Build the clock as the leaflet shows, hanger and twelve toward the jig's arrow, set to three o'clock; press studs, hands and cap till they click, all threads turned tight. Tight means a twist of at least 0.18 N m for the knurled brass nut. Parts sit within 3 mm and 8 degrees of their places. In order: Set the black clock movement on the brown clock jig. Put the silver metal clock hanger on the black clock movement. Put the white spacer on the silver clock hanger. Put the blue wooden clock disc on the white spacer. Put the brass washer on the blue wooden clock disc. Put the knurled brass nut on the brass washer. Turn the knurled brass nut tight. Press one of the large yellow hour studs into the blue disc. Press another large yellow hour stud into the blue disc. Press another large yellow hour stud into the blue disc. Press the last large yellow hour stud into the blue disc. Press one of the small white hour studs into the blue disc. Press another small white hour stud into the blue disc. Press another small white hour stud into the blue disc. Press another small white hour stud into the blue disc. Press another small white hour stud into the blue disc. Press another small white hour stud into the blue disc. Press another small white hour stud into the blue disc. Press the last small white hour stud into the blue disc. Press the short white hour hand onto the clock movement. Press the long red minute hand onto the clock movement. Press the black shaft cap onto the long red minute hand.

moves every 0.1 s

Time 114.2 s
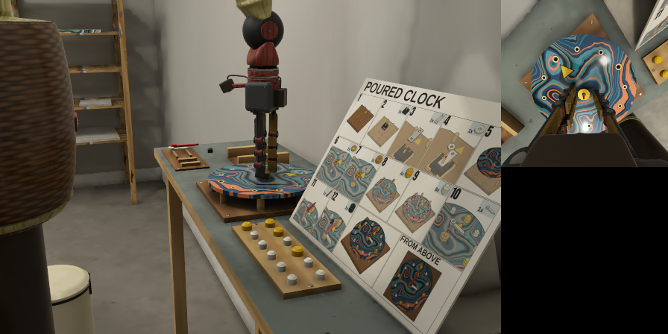C515 R506568514501600500469500405036e463405502

R501474493500499500500
R499469486500496500494
R500473473500490500500
R500485460500485501500
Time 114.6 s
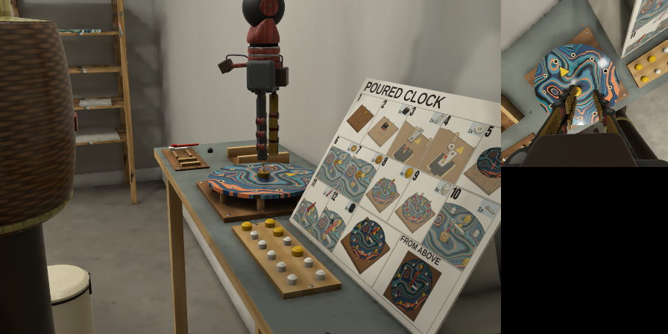C515 R506558507501600500479500402036e460395497

R501500453500483501500
R502510451500482500500
R501516451499481500500
R500518452499482500500
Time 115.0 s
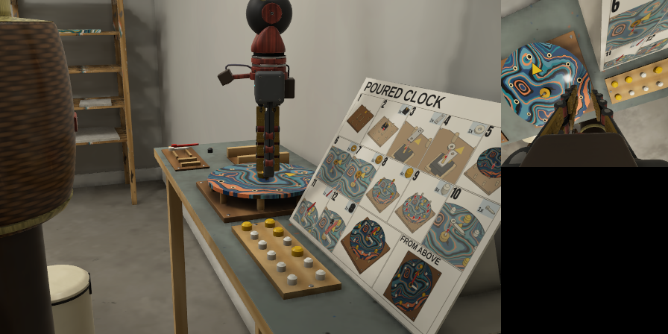C515 R507561489500600500502500400030e463397484

R499517456499483499500
R499515460500484499500
R499513466499487500500
R500512473499490500500
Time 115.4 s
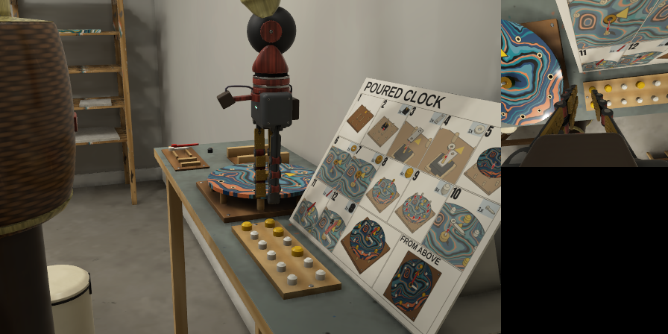C515 R508569470500600500525500403030e466403472

R500511482499493499500
R500509490499496499500
R499505496499498500500
hold
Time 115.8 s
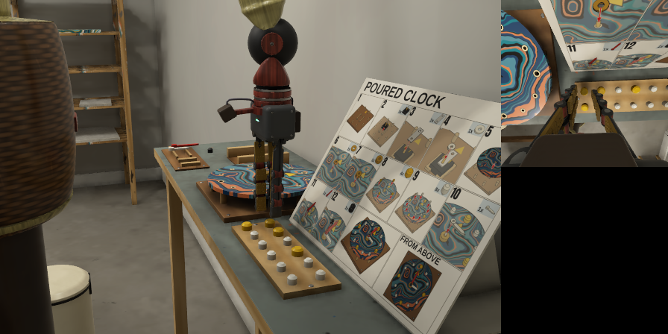C515 R508573466500600500531500405030e467407469

hold
R498498501500500499500
hold
hold
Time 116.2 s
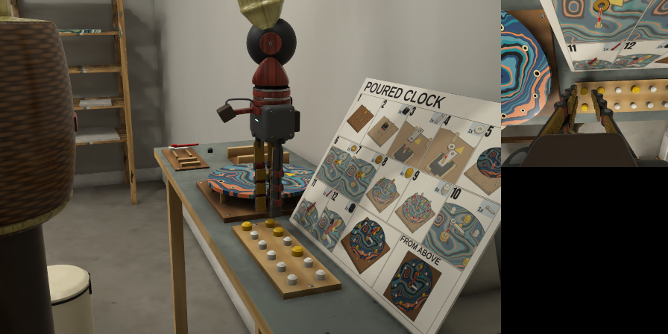C515 R508573466501600500531500405030e467407469

hold
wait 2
R499499502
hold
hold
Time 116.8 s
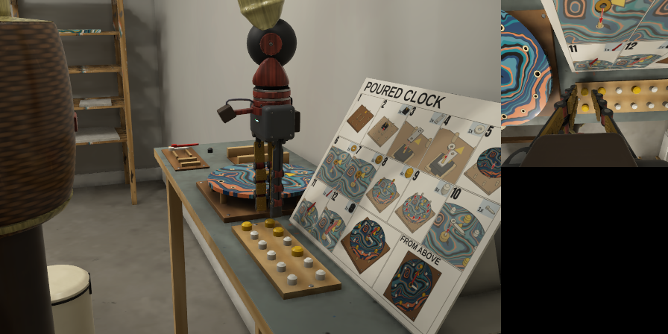C515 R508573467501600500531500405030e467407469

hold
R498505500
R497511500
R497513500
R499508500500500500470
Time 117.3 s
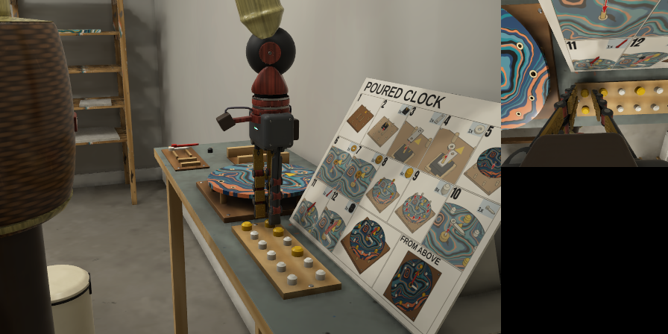C515 R508577467501600500531500405030e469411469

R499504500
R498501500
hold
hold
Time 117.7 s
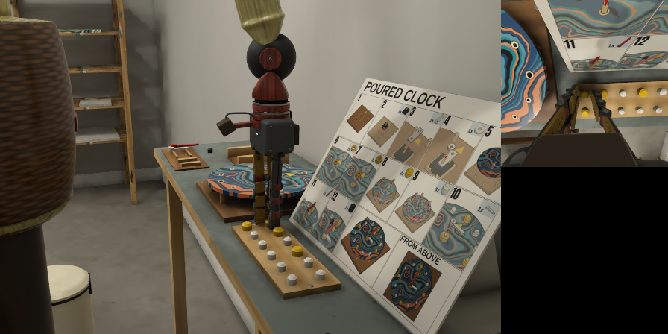C515 R508579466500600500531500405023e469412469

hold
hold
hold
R499497501
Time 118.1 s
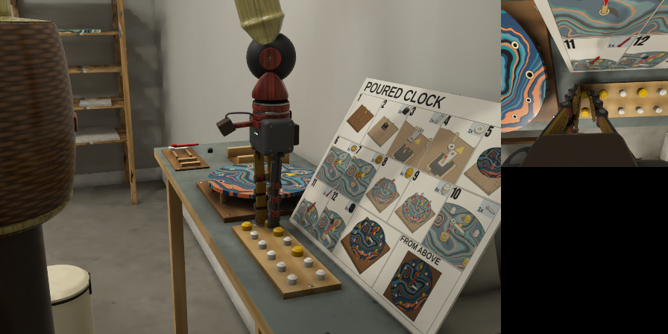C515 R508579466500600500531500405017e469412469

R499491501
R499482502
R501474507
R504470514
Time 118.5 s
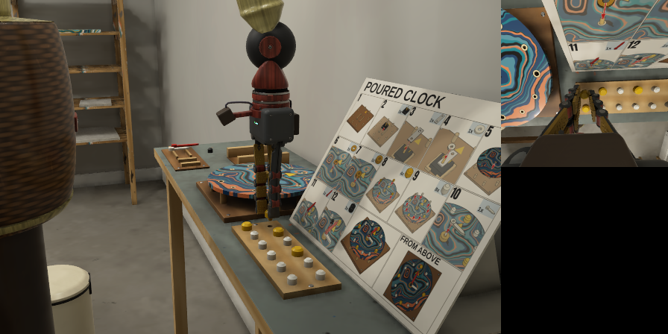C515 R508574467501600500531500405017e467407470

R509473526
R514478538
R517485545
R518491548
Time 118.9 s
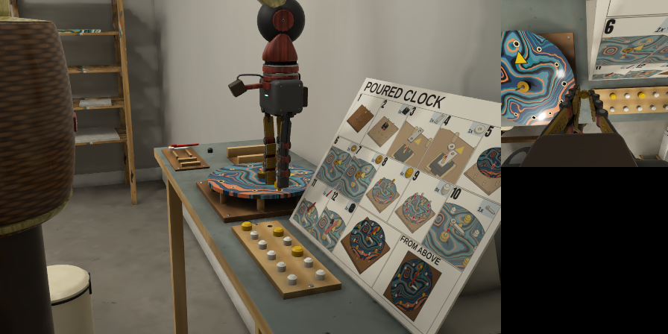C515 R514564481501600499531499405017e466401480

R517496548
R517496548
R516497547
R517497545
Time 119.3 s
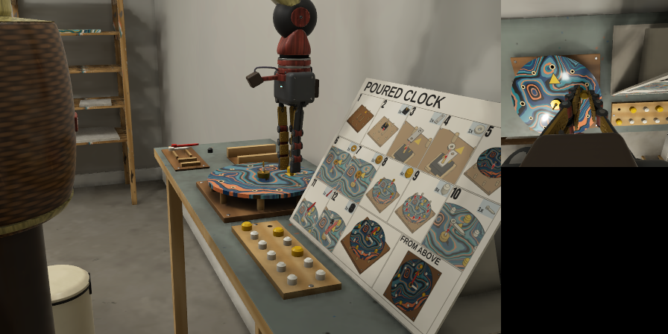C515 R521563502500600499531499405017e467404492

R515499541
R514499537
R511500531
R509501524
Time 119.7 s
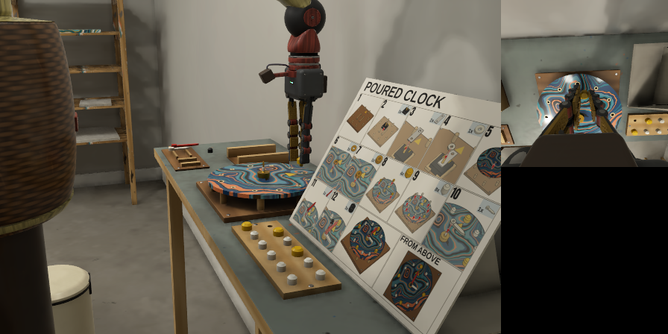C515 R527563518500600499531499405017e468408502

R505504514
R502507505
R500504500
R499500499
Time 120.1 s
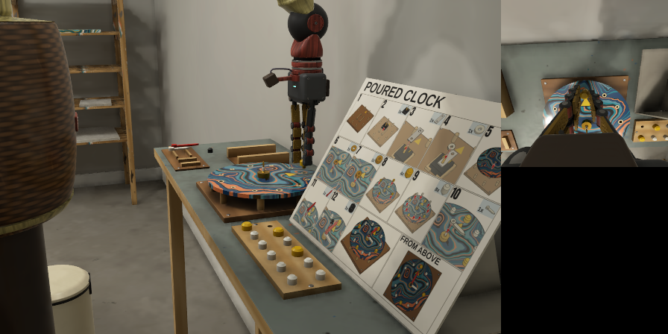C515 R529566522500600500531500405017e469411504

hold
hold
hold
hold
R500499498
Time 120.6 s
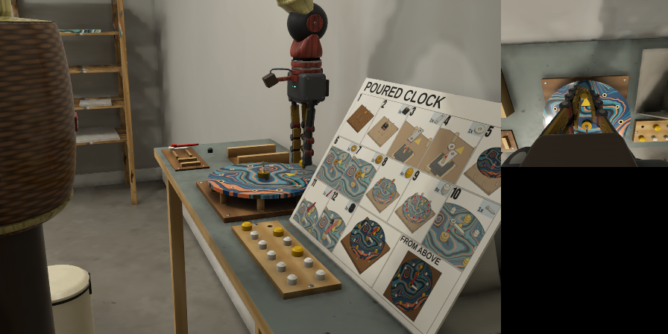C515 R528566522500600500531500405017e469411504

hold
hold
hold
R499499498
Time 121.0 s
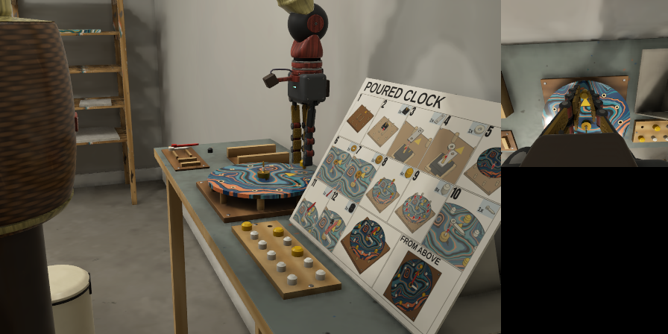C515 R529566522500600500531500405017e469411504

R499501497
R499503497
R499504498
R499504499
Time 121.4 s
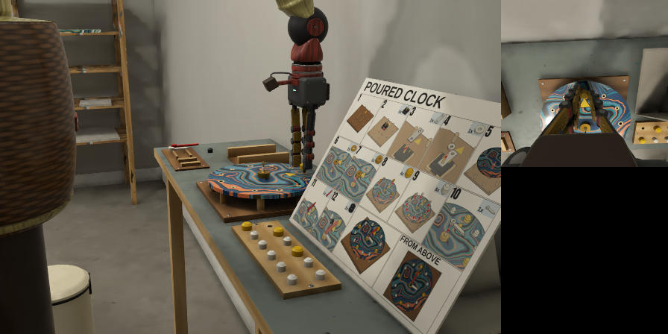C515 R529568521500600500531500405017e469413504

R499504499
R499503499
R499504499
R499504499
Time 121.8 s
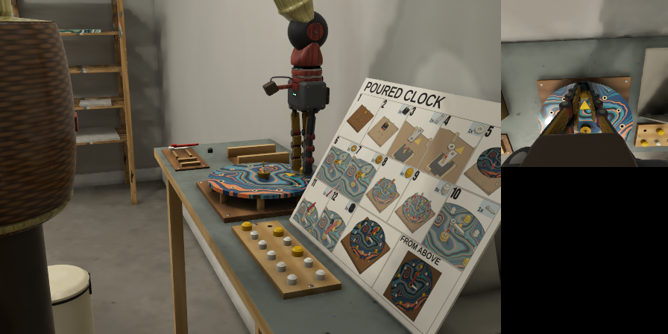C515 R529570522500600500531500405017e470415504

R499505499
R499507499
R499510499
R499510499
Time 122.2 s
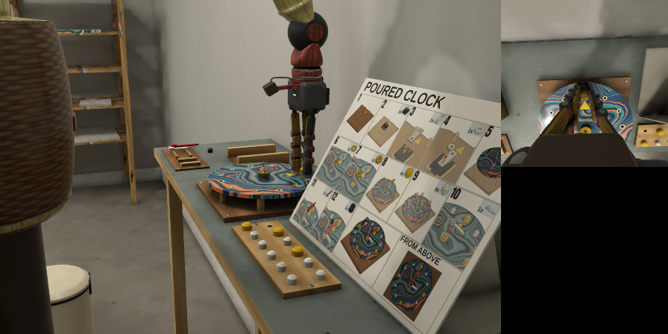C515 R529570522500600500531500405017e470416504

R500499499
hold
hold
hold
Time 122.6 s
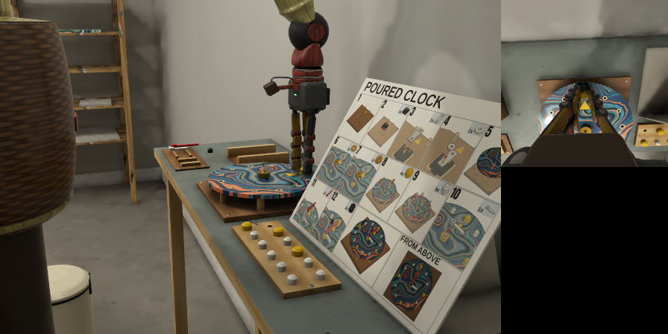C515 R529570522500600500531500405017e470415504

hold
hold
R499499498
R500499497
R500499496
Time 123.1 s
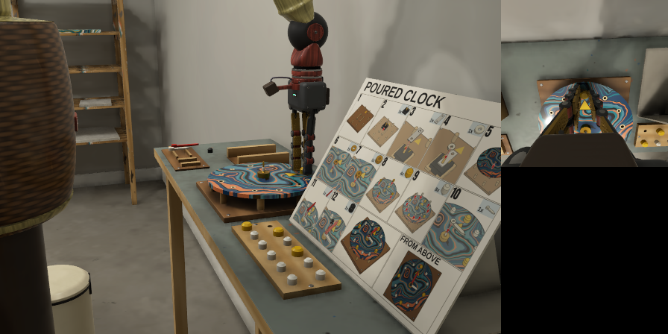C515 R529570522500600500531500405017e470415504

R500499495
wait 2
R500499497
hold
R499499498
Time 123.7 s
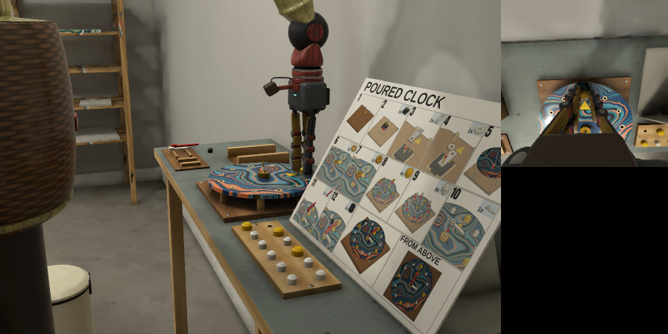C515 R529570521500600500531500405017e470415503

hold
hold
R499498499
hold
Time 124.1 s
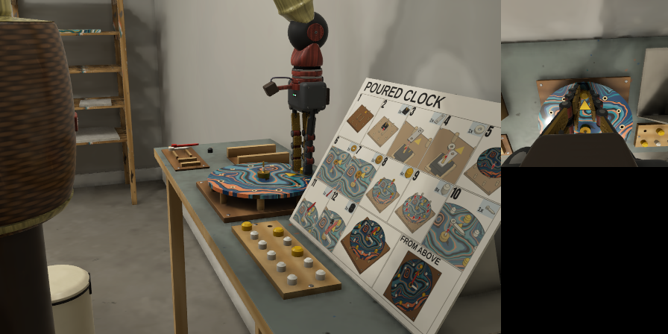C515 R529570521500600500531500405017e470415504

hold
hold
R499498498500500500511
hold
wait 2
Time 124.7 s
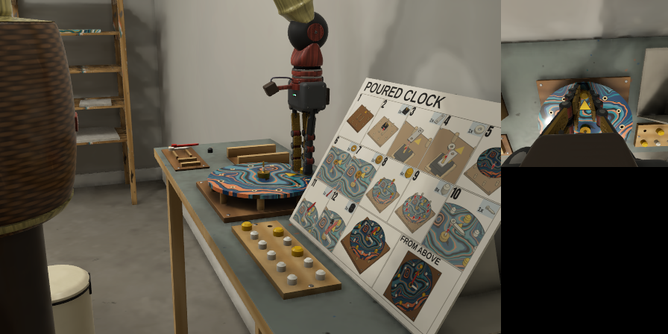C515 R529570521500600500531500405017e470415504

hold
hold
R499496499
R499489498
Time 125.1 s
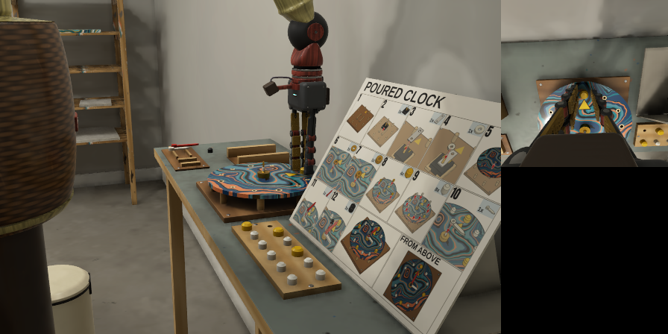C515 R529570521500600500531500405028e470414504

R497482493
R491479482
R483483471501500500503
R478490460
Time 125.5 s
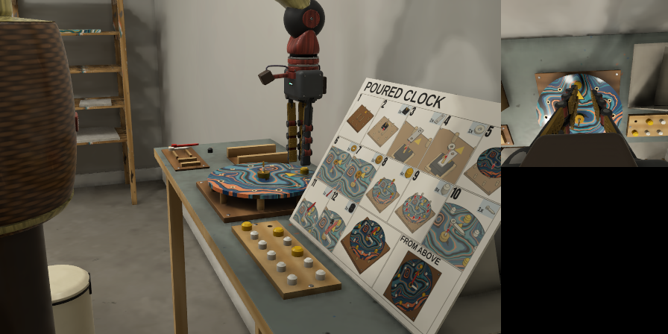C515 R525563515501600500531500405028e467406499

R476496455500500500500
R474501452
R474503453
R473504453
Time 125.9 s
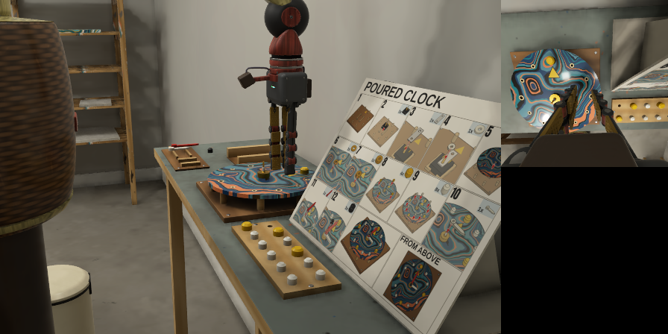C515 R515563495501600501531500405031e465401488

R473504453
R474504454
R475506456
R477507460
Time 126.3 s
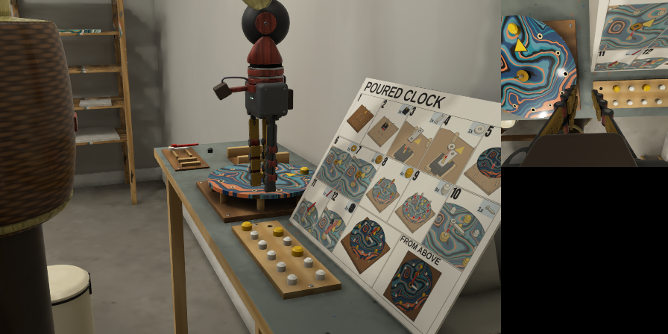C515 R505566476501600501531500405031e464400475

R479509466
R484510473
R488510481
R492511489
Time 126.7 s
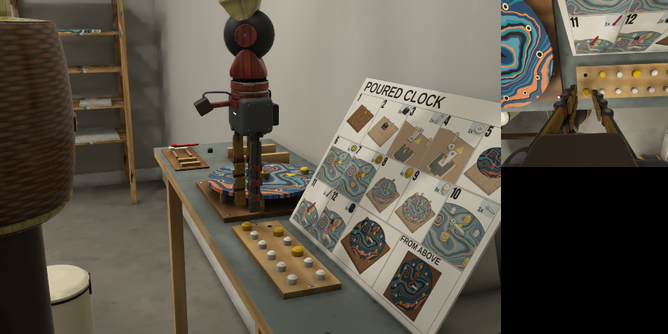C515 R499570464501600501531501405031e464402466

R496509496
hold
hold
hold
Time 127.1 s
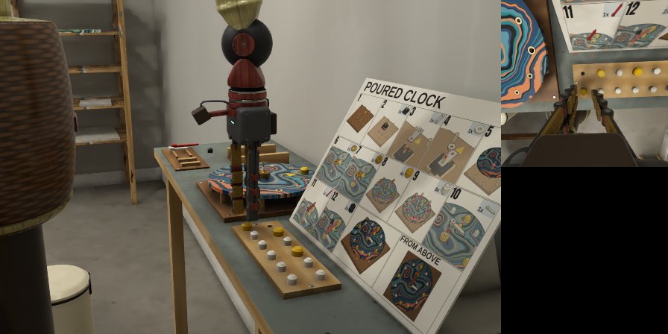C515 R498573463501600500531500405031e464405466

R498498500
hold
hold
hold
R499498501
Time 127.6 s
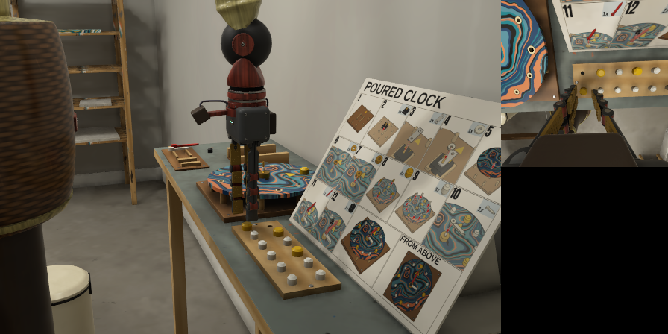C515 R498573462501600500531500405031e464405466

hold
hold
R498506502
R497512502
R497513502
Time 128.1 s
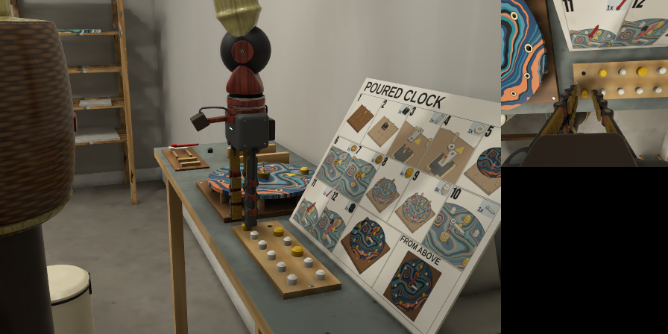C515 R497577463500600500531500405031e465407466

R499508500500500500469
R499504500
R498501500
hold
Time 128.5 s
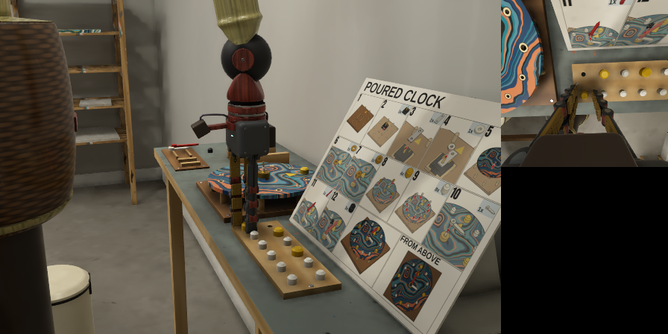C515 R497579463500600500531500405031e466410466

hold
hold
R499499501
hold
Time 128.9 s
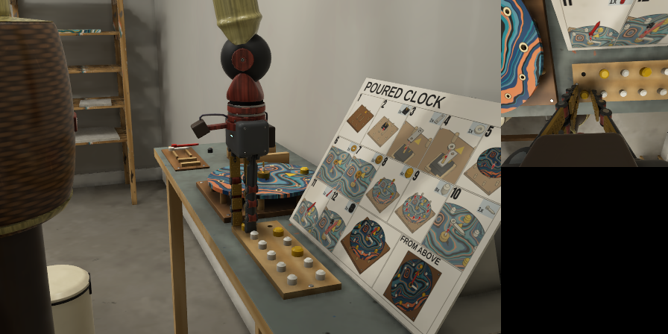C515 R497579463500600500531500405023e466410466

R499497501
R499490501
R500482504
R506477513
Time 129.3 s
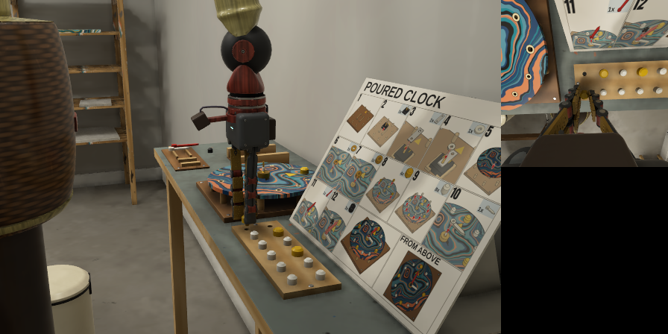C515 R498575464500600500531500405017e465407466

R512477524
R518480534
R522482541
R522484541
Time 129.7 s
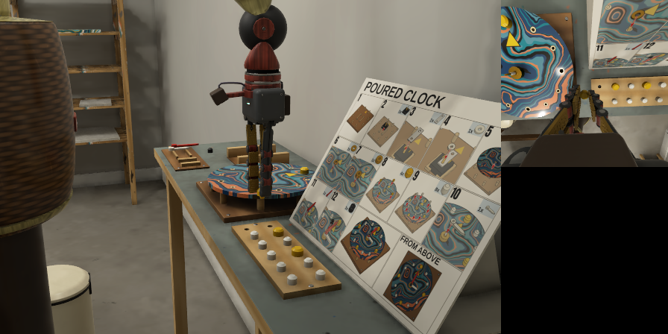C515 R506567479500600500531499405017e464402476

R520487537
R516491531
R513494525
R507500515
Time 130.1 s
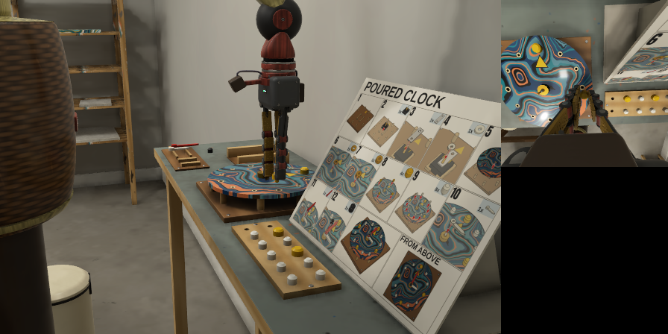C515 R512564491500600500531500405017e465401485

R503505507
R501505502
hold
hold
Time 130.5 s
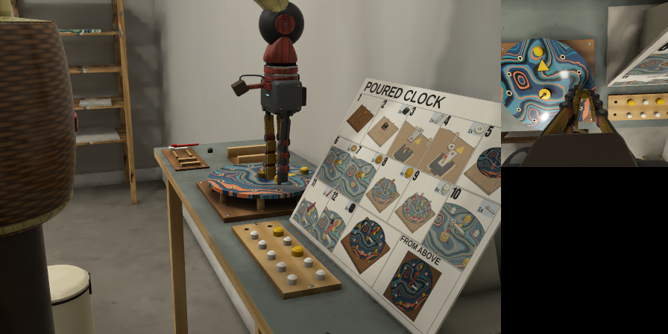C515 R513566492500600500531500405017e466403486

hold
hold
R498500499
R498502498
R499504498
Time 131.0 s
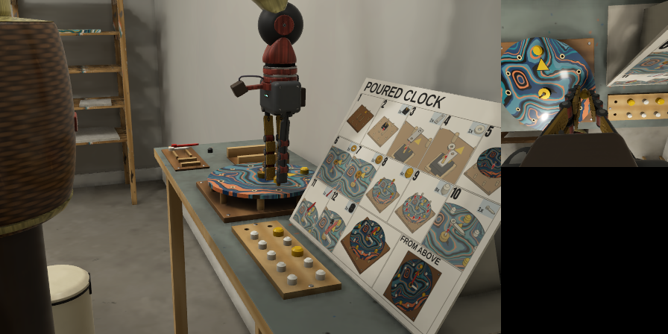C515 R513566492500600500531500405017e466403486

R499504499
R499503500
R499503500
R499503500
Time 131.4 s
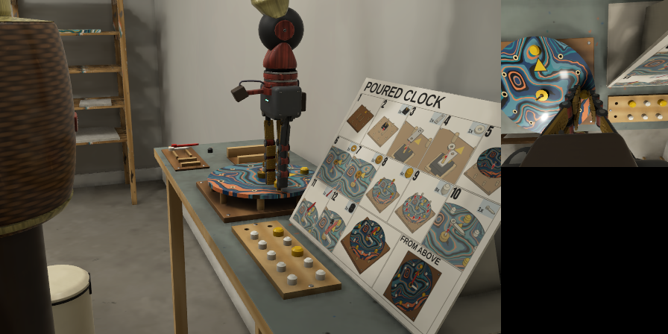C515 R513569492500600500531500405017e467405486

R498503500
R499503500
R499504500
R499504500
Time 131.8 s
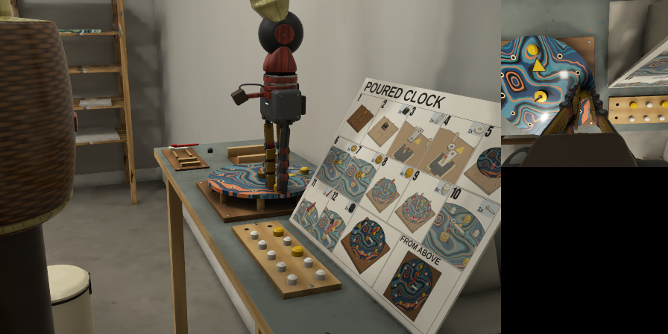C515 R513570492500600500531500405017e467407486

R498506500
R498509500
R498510500
R500499500
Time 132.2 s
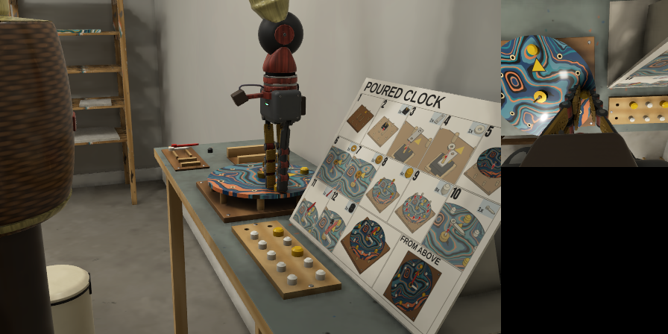C515 R513570492500600500531500405017e468407486

R499499500
hold
hold
hold
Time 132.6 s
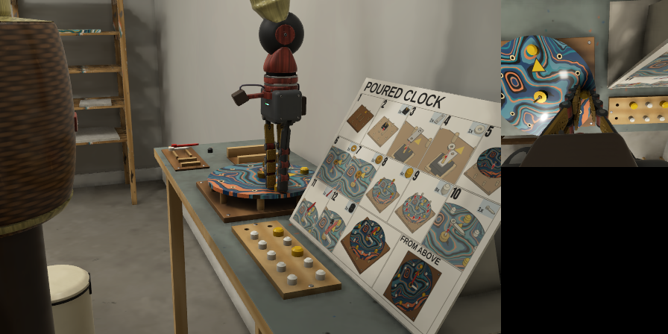C515 R513570492500600500531500405017e467407486

hold
R498499499500500500511
hold
hold
hold
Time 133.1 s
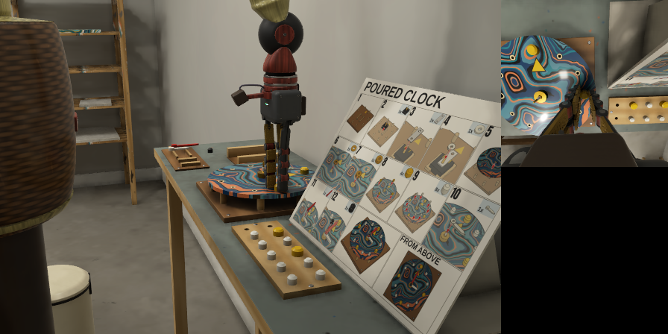C515 R513570492500600500531500405017e467407486

hold
hold
R499497500
R499491500
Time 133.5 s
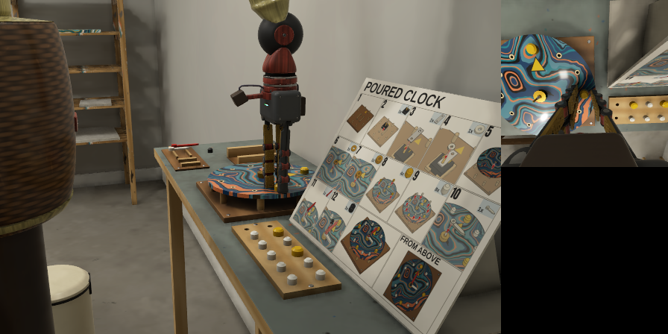C515 R513570492500600500531500405028e467407486

R499484498
R499481486
R497484472500500500503
R496494459
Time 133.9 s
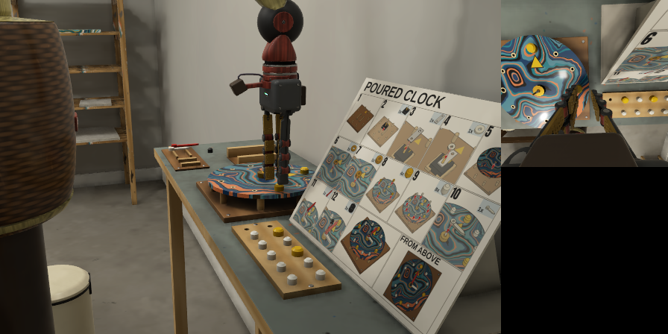C515 R513564486501600500531500405028e465401482

R496503451
R496510450
R497512454500500500500
R497511463
